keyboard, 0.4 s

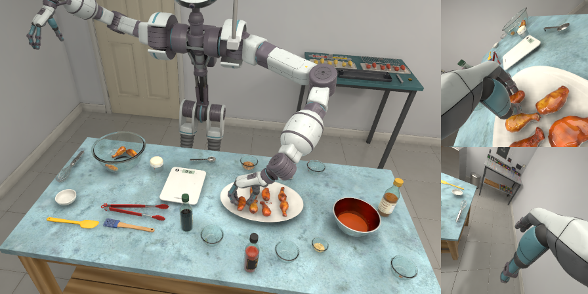R -861 611 1648, 0 100 -1, -54 -1 -84, 119, tips 21 -14 152, 30 130 154, 6 130 155. L 122 1018 959, -11 99 -8, 99 10 -13, 29, tips 21 -33 153, 30 -82 155, 6 -82 154. Base. Camera 1060, 2 61 79, 100 -3 0

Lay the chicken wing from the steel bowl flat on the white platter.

L> f10 x15
